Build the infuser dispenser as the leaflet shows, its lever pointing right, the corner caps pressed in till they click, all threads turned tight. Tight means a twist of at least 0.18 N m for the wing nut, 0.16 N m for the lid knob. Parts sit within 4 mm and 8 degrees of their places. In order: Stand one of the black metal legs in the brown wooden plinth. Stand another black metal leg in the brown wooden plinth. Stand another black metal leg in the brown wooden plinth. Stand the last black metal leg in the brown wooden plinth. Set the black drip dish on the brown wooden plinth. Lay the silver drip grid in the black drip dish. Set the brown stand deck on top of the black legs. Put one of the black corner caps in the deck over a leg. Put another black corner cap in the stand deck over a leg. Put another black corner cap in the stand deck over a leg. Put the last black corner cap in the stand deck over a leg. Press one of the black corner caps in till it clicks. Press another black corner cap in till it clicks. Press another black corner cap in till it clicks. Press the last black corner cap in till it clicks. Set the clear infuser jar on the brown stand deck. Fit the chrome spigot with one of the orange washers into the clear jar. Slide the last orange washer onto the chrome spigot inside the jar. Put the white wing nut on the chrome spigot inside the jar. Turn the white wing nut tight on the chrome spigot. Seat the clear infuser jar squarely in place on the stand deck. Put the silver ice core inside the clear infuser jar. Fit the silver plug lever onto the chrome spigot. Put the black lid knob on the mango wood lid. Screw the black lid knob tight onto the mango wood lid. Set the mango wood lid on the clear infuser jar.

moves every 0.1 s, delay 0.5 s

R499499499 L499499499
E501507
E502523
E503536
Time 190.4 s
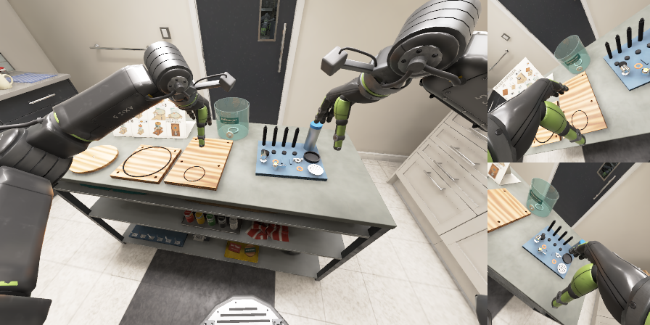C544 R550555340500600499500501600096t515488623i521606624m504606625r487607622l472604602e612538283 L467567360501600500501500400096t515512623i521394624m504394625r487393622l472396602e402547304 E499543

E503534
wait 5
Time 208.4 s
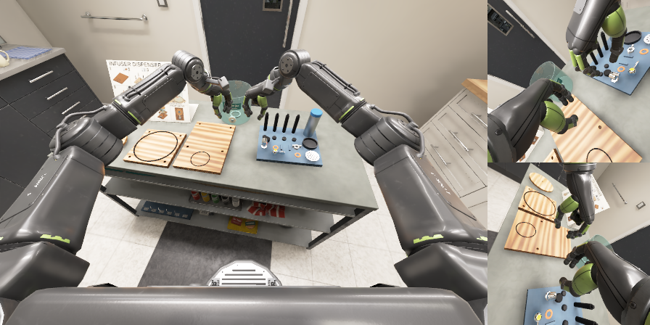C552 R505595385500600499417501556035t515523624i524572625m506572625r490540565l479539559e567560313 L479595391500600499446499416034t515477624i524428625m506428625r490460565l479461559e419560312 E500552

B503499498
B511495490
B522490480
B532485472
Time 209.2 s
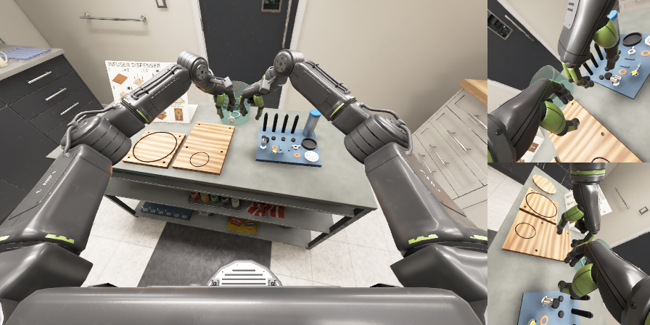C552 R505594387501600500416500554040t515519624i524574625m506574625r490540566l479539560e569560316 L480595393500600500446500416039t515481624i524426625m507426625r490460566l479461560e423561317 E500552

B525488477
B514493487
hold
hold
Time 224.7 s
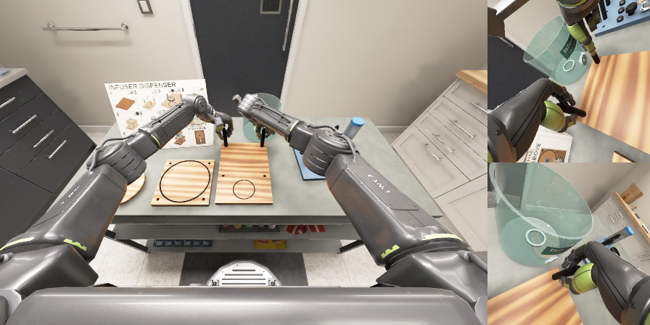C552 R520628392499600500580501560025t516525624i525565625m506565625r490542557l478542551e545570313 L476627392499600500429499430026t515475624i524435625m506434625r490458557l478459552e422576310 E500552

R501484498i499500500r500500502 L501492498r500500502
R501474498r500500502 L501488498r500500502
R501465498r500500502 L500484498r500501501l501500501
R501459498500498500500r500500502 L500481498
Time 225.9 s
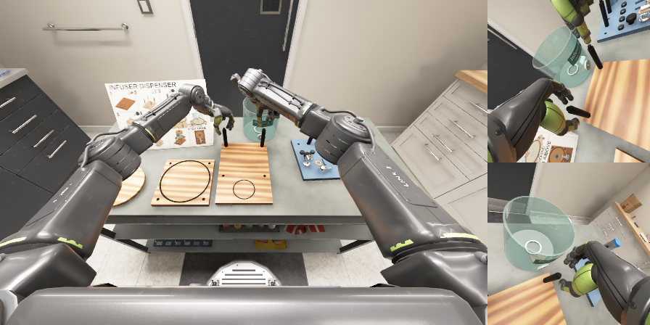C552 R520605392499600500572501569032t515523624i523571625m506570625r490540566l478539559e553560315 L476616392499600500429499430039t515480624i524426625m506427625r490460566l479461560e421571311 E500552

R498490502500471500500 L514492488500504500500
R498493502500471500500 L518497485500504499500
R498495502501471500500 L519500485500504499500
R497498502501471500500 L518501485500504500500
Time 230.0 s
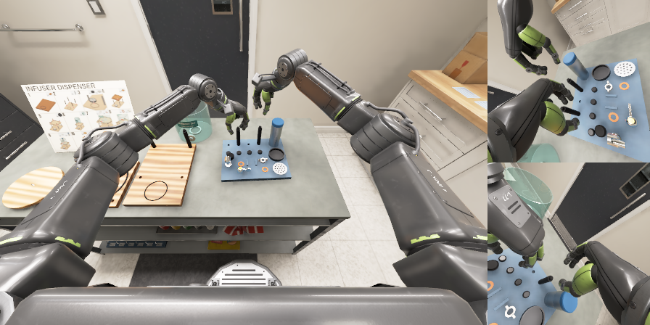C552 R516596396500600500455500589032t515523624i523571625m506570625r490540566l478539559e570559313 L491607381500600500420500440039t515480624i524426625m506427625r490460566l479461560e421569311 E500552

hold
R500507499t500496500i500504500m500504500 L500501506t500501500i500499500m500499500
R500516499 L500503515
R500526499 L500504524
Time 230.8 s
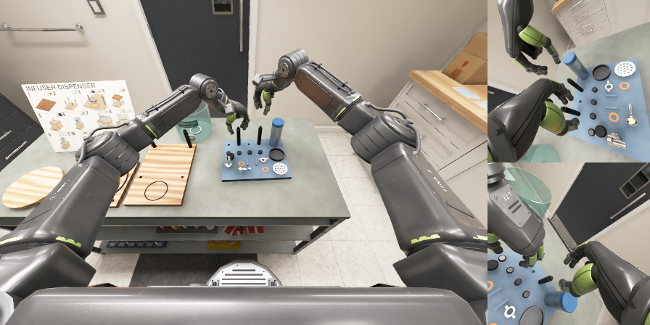C552 R516598397500600500455500589036t515522624i523573625m506572625r490540566l478539559e570561313 L491608383500600500420500440039t515480624i524426625m506426625r490460566l479461560e424569312 E500552

R499529498 L499525502
R500526498 L499525498
R500522499 L499520498
R500516498 L499514498
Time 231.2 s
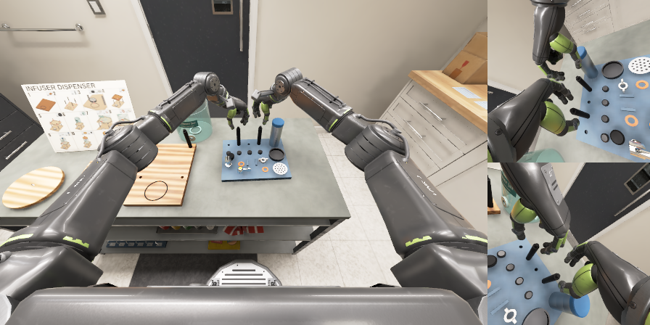C552 R516612397500600500455500589040t515519624i523575625m506574625r490540566l478539559e568568311 L491612394500600499420499440040t515481624i524425625m506426625r490460566l479461560e437567314 E500552

R500509498 L500509497
R500504498 L500503497
hold
hold
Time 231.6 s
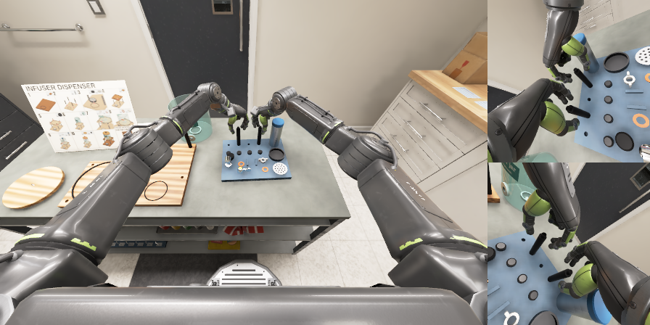C552 R516624397500600500455500589040t515519624i523575625m506574625r490540566l478539559e566574310 L491623396500600500420500440040t515481624i524425625m506426625r490460566l479461560e441570314 E500552

hold
hold
R499498499 L499498497
hold
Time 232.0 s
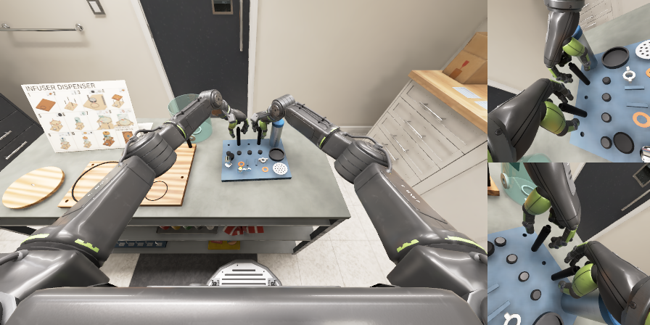C552 R516628397500600500455500589040t515519624i523575625m506574625r490540566l478539559e566575310 L491627396500600500420500440040t515481624i524425625m506426625r490460566l479461560e442572313 E500552

L498498496
R500498498
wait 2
Rt500506500i500496500m500495500 Lt500495500i500505500m500504500
hold
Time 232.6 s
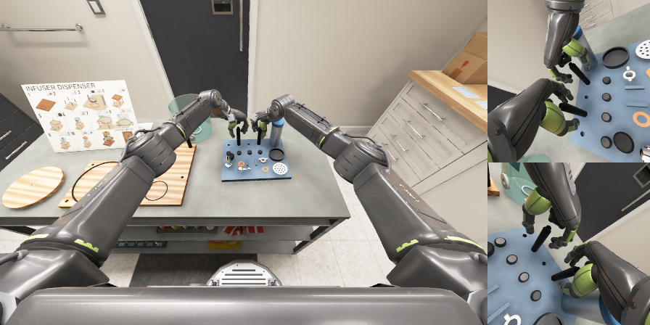C552 R516628397500600500455500589040t515519624i523575625m506574625r490540566l478539559e565575310 L491626396500600500420500440040t515481624i524425625m506426625r490460566l479461560e441572313 E500552

Ri500496500m500495500 Lm500504500
Rt500504500i500496500m500495500 Lt500496500i500505500m500504500
Rt500503500i500496500m500495500 Lm500504500
Rt500503500i500496500m500495500 Lt500497500i500505500m500504500
Rt500504500i500496500m500495500 Lt500497500i500505500m500504500
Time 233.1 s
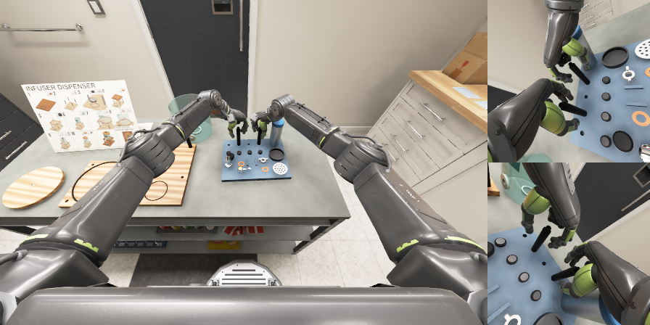C552 R516628397500600500455500589033t515523624i523572625m506571625r490540566l478539559e566575310 L491626395500600500420500440034t515478624i524429625m506429625r490460566l479461560e441572313 E500552

Rt500504500i500496500m500495500 Lt500496500i500505500m500504500
Rt500504500i500495500m500495500 Li500505500m500504500
Rt500504500i500495500m500495500 Lt500496500i499505500m500504500
Rt500502500i500495500m500495500 Lt500496500i499505500m500504500
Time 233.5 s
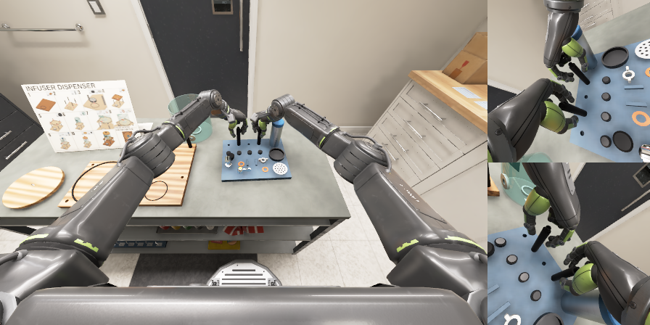C552 R516628397500600500455500589025t515527624i523568625m506566625r490540566l478539559e566575310 L491626395500600500420500440026t515474624i524434625m506433625r490460566l479461560e441572313 E500552

Rt500499500i500495500m500500499 Li500505500m500504500
Ri500495500m500501499 Lt500501500i500501500m500504500
Ri500495500 L500499498m500504500
Ri500495500 Lt500495499i499503499m500500499
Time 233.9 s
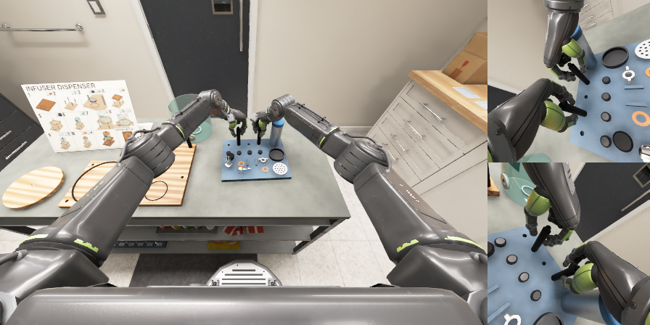C552 R516628397500600500455500589016t515531624i523562625m506560625r490540566l478539559e566575310 L491626395500600500420500440017t515470624i524439625m506437625r490460566l479461560e441572313 E500552

Rt500503499i500499499 Lt501489498i499505499m500501499r500499498l500500498
Rt500508498i500499499m500498499r500500499l501500499 Lt500490498m500500499r500500497
Rr500500497l501500497 Li499505498m500503499l501500497
Ri499498499 Lr500500497
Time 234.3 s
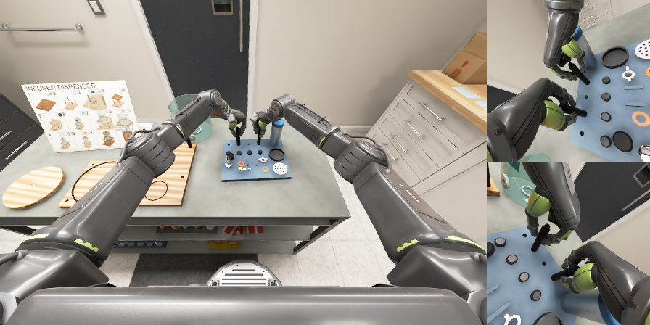C552 R516628397500600500455500589014t515530625i524557626m506560625r490540566l478539559e566575310 L491626396500600500420500440013t515470625i524443626m506442625r490460566l479461560e441572313 E500552

Ri499497499m500496499r500500497 Lt501493498r500500497l501499497
R500497498t501507499r500500497l500500498 L499496497
R500494498t501507498l501501498 L499492497r500500497l500500498
R499487498t501508498i499497499m500495498r500500497l501501498 L499484497l500500498
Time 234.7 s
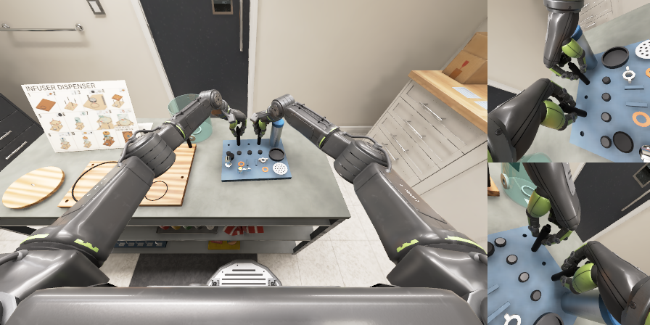C552 R516628397500600500455500589011t515532624i524555625m506560625r490540565l479539559e566575310 L491626396500600500420500440010t515467624i524443626m506440625r490460564l479461558e441572313 E500552

R499480498i499496499r500501497l500501498e501489503 L500473497
R500479491500499500500l500500498e509490501 L498467492m500504498r500499498l500499498
R501482479t500509498m500494498r500501497l500500498 L494468482500498500500t502491497i499506498e468493498
R501487469500499500500t500510497i499495498m500494497l500501498 L490471473500495500500t502490497m500505498
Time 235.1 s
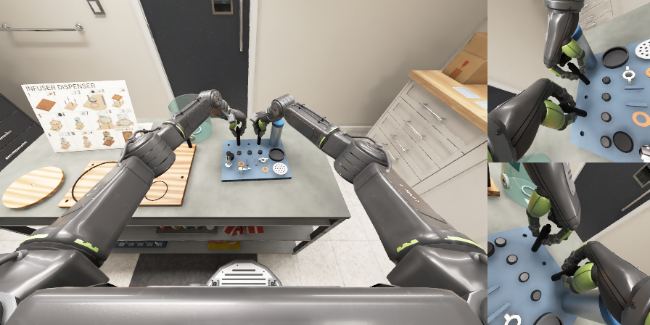C552 R516628397500600500455500589010t515533624i523555625m506560625r490540561l479540555e566575310 L491625395500600500420500440010t515467624i524443625m506441625r490460560l479460555e440572313 E500552

R501489463500498500500r500501498 L488471464500494499500t502489497r499499499l500499499
R501490460t501511497m499494497 L486472458499493499500
R501489459499498500500r499501499 L485473455499492500500t501490497l500499499
R501490459499498500500 L485474456499492500500r500499499
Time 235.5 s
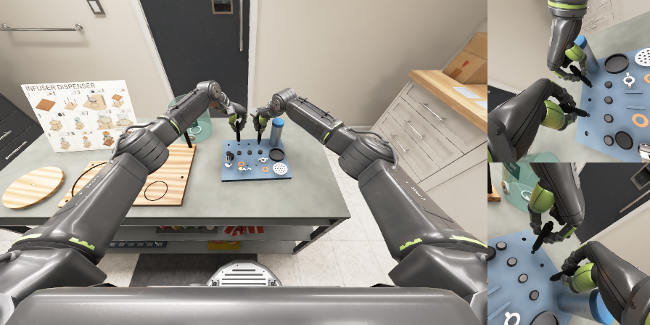C552 R516621395500600500454500589010t515533624i523555625m506560625r490541558l479540553e571572309 L490615394500600500420500439010t515467624i524443625m506441625r490459558l479460553e431569313 E500552

R501490459500498500500 L485474456499492500500
R501490459500498500500e520498489 L485479456500492500500
R501491459499498500500e518496490 L486495456500493500500
R502492459499497500500 L486514460499493500500
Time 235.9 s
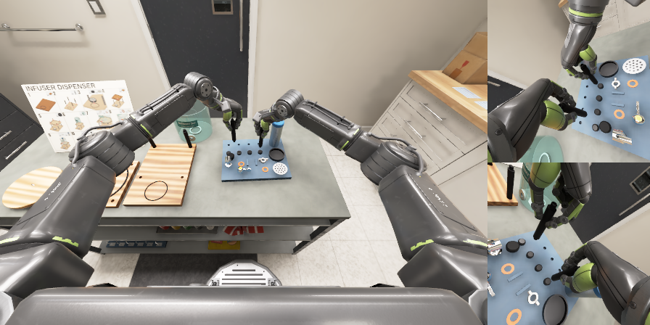C552 R516616379500600501452499588009t515533624i523554625m506559625r490542556l478541551e584573304 L485603379500600501427500432010t516467624i524443625m506441625r490458557l478459552e411568309 E500552

R502494459499496500500 L490532470499495500500
R502496460499496500500 L494541480499497500500
R502498467499496500500 L496538487499498500500
R502499476500496500500 L497527491e495509492
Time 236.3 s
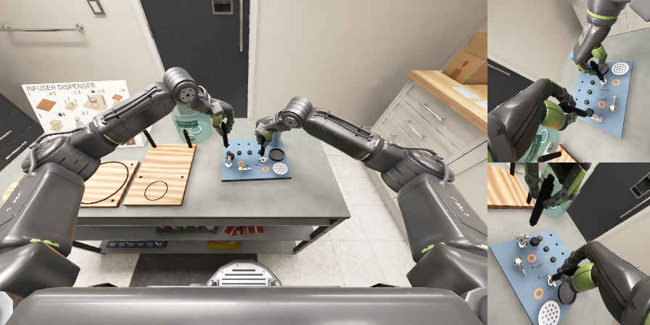C552 R516613362500600501450499587009t515533624i523554625m506559625r490542556l478541551e594573299 L478595361500600501436501423010t515467624i524443625m506441625r490458556l478459551e397567302 E500552

R501500487 L499514494
hold
R500499499499500500500
hold
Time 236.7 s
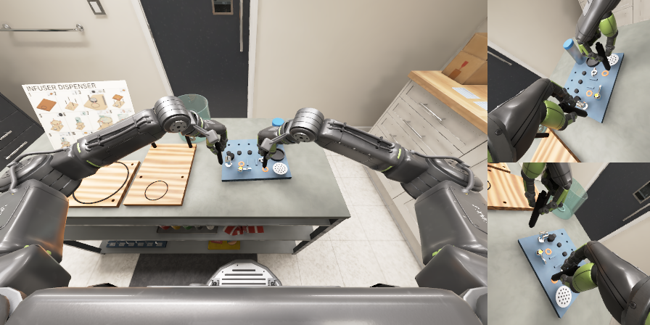C552 R517611346500600500445500584009t515533624i523554625m506559625r490542556l478541551e600574294 L474609350500600500441500419010t515467624i524443625m506441625r490458556l478459551e392574295 E500552

Rt500510497r500501500
hold
hold
L501499500
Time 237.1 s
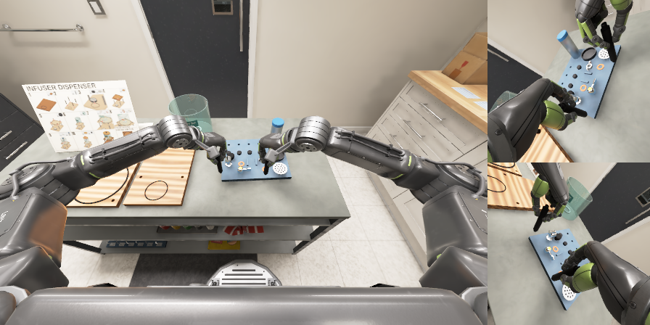C552 R517611341500600500443500582009t515533624i523554625m506559625r490542556l478541551e602574293 L473614348500600500442500419010t515467624i524443625m506441625r490458556l478459551e391575294 E500552

L501499501
L500499500500499500500
hold
hold
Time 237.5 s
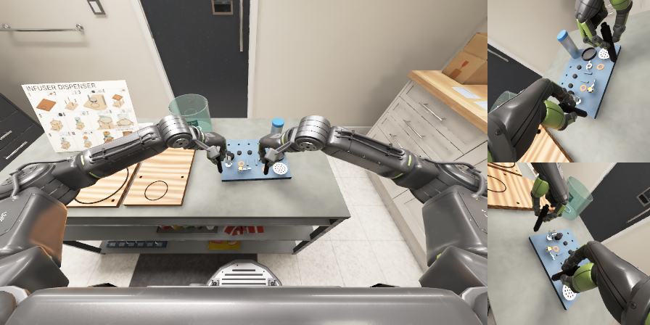C552 R517611341500600500443500582009t515533624i523554625m506559625r490543556l478541551e602574293 L473614348500600500442500419010t515467624i524443625m506441625r490458556l478459551e391575294 E500552

hold
B500503500
B500510500
B499519500
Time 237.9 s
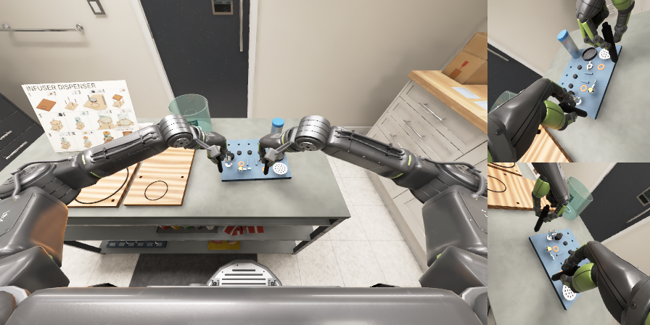C552 R517611341500600500443500582009t515533624i523554625m506559625r490543556l478541551e602574293 L474614349500600500442500418010t515467624i524443625m506441625r490458556l478459551e391575294 E500552

B499529500
B499538500
B499546500
Rt499510497i500497499m500493497 B499552501
B499557501
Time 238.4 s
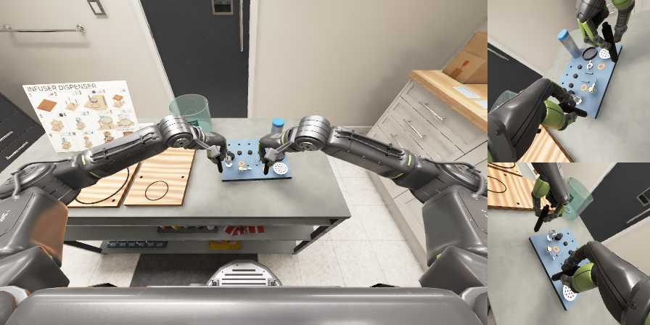C552 R517611341499600500443500582009t515533624i523554625m506559625r490543556l478541551e599574293 L473614349499600500442500418010t515467624i524443625m506441625r490458556l478459551e388575294 E500552

B499560500
B498563500
B498564500
B498562501
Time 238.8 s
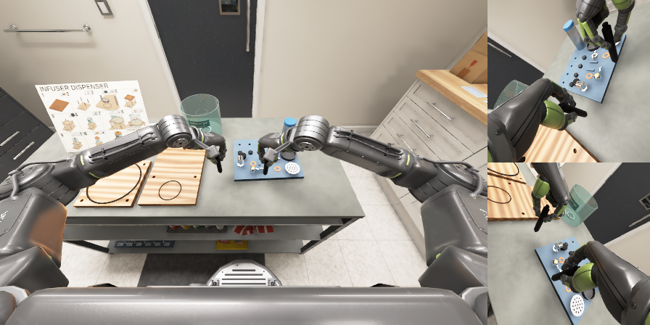C552 R517611341500600500443500582009t515533624i523554625m506559625r490543556l478541551e601574293 L473614349500600500442500418010t515467624i524443625m506441625r490458556l478459551e390575294 E500552

B499559501
B499555501
B499550500
B499543500
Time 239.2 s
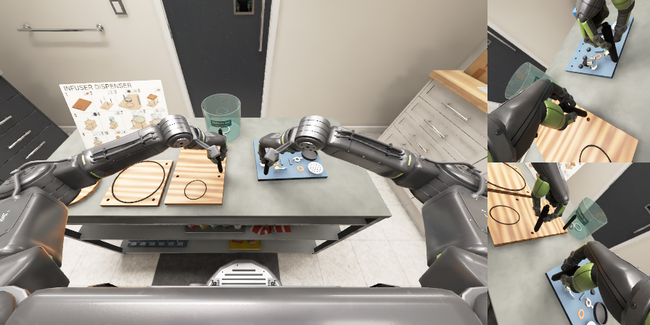C552 R517611341500600500443500582008t515533624i524554625m506559625r490543556l478541551e601574293 L474614349500600500442500418010t515467624i524443625m506441625r490458556l478459551e391575294 E500552

B499535500
B499526500
B500517500
B500508500
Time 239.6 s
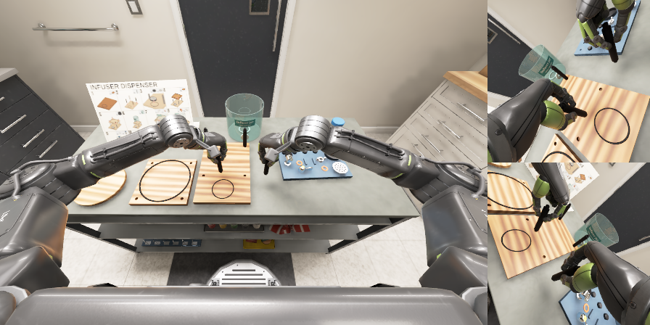C552 R518611341500600500443500582008t515533624i524554625m506559625r490543556l478541551e600574293 L474615349500600500442500418010t515467624i524443625m506441625r490458556l478459551e389575294 E500552

hold
hold
hold
hold
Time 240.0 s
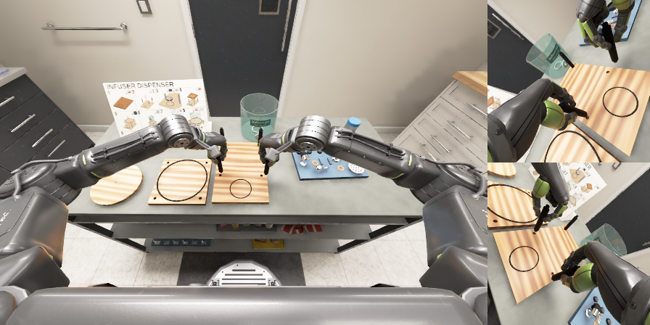C552 R518611341500600500443500582008t515533624i524554625m506559625r490543556l478541551e603574293 L474614349500600500442500418010t515467624i524443625m506441625r490458556l478459551e392575294 E500552

R498498499
hold
hold
hold
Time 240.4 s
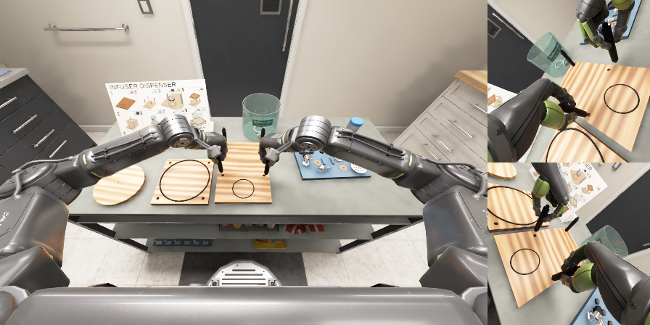C552 R517611341500600500443500582008t515533624i524554625m506559625r490543556l478541551e601574293 L474614349500600500442500418010t515467624i524443625m506441625r490458556l478459551e391575294 E500552

R501508506 L502503500
R501518513 L502507501501500501500
R501523516501500500500 L503509501501500502500
R501521515 L503508501501500502500
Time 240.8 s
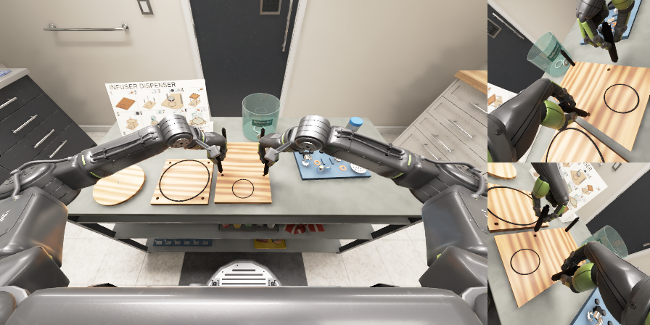C552 R517611341500600500443500582008t515533624i524554625m506559625r490543556l478541551e602574293 L474614349500600500442500418010t515467624i524443625m506441625r490458556l478459551e391575294 E500552

R500512509 L502505500
L500501500501500500500
hold
hold
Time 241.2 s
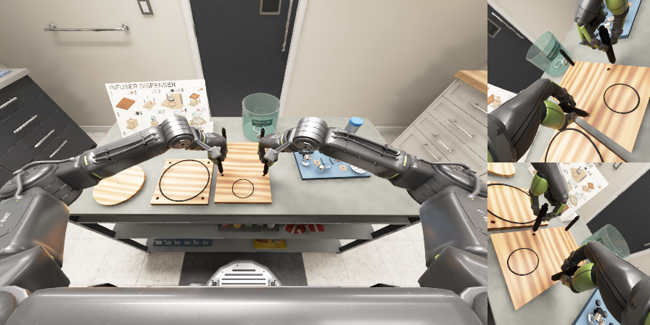C552 R518616345500600500443500582008t515533624i524554625m506559625r490543556l478541551e600576293 L474617349499600501442500418010t515467624i524443625m506441625r490458556l478459551e392577295 E500552

R500503498500500501500 L500504498
R500508498 L500509498
R501509499 L500509499501500500500
R500507499 L500506499
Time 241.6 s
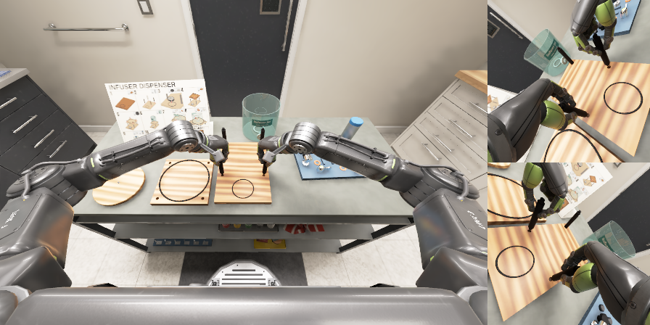C552 R518621348500600501443499582008t515533624i524554625m506559625r490543556l478541551e599578293 L474619350498600501442500418010t515467624i524443625m506441625r490458556l478459551e393577294 E500552

R500506499 L500506499
R500505498 L500506499t502491497i498507497m500506497r500499499
R500505499 L500506499
R500505499 L500505499
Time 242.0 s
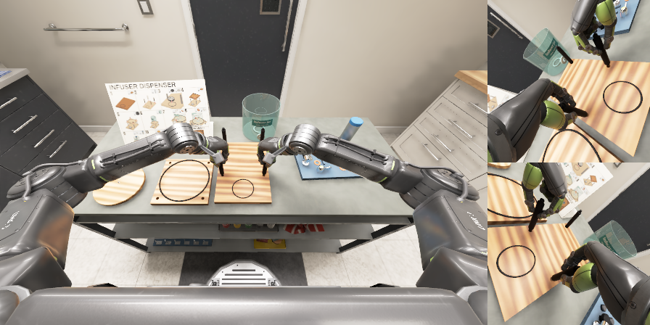C552 R518623348499600500443499582008t515533624i524554625m506559625r490543556l478541551e600579292 L474622350498600502442500418010t515467624i524443625m506441625r490458556l478459551e393579294 E500552

Rt501510497m500492496
hold
R500501499 Lt501489497i499505498m500504498
hold
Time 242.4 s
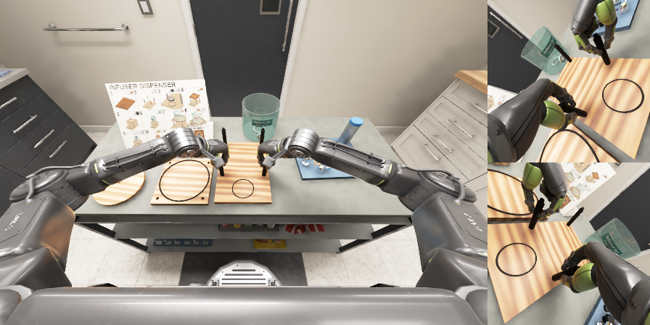C552 R518626348499600501443499582008t515533624i524554625m506559625r490543556l478541551e599581291 L474625350498600502442501418010t516467624i524444625m506442625r490457556l478458551e393580293 E500552

R500501499t500508498i499498500m500494498 L499502499t501492498i499504499m500503499
Rt500503500i500499500m500498500 Lt500498500i500502500m500501500
Rt500499500i500501500m500501500 Lt500501500i500499500m500499500
Rt500497500i500503500m500503500 Lt500503500i500497500m500497500
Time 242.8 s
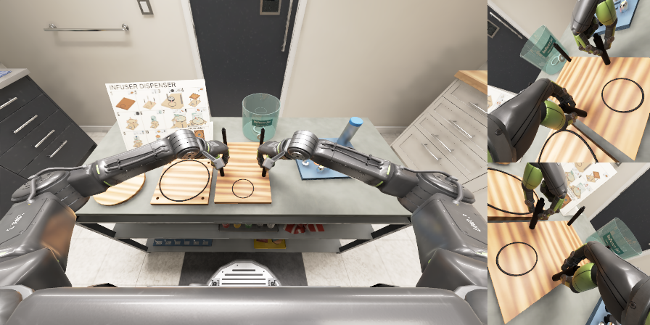C552 R518627349499600501443499582008t516533624i524553625m506559624r490543556l478541551e599581292 L474625350498600503442501418009t516468624i524444625m506442624r490457556l478458551e393581293 E500552

Rt500495500i500506500m500505500 Lt500505500i500495500m500495500
Rt500486500i500519500m500515500r500499502l500499501 Lt500513500i501483500m500486500r500502504l500500503
Rt500490500i500517500m500511500r500498506l501498505 Lt499510500i500485500m500488501l500501503
Rr500499504l500499504 Lt499506500i499490500r500502507l501502506
